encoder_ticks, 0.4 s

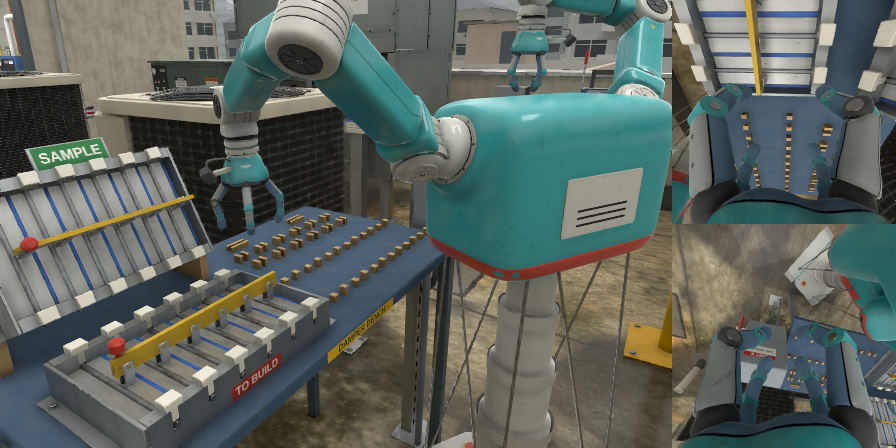R joints 134 74 -81 120 -40 97 166, 270 -197 397, 1 0 -100, 0 100 0, 40, tips 0 -27 123, 26 0 123, 0 26 123, -26 0 123. L joints 47 140 -66 127 -59 66 73, 205 538 186, -2 -3 -100, 25 97 -3, 89, tips 0 51 123, 52 0 123, 0 -52 123, -51 0 123. Torso joints 442. Base. Camera -651 765 488, 85 -40 -34, -43 -90 -1
3572,2895,1123,3408,1589,3152,3937,40,0,-27,123,26,0,123,0,26,123,-26,0,123,2586,3640,1294,3488,1373,2795,2884,89,0,51,123,52,0,123,0,-52,123,-51,0,123,442,0,0,2048

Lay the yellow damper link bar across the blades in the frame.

done
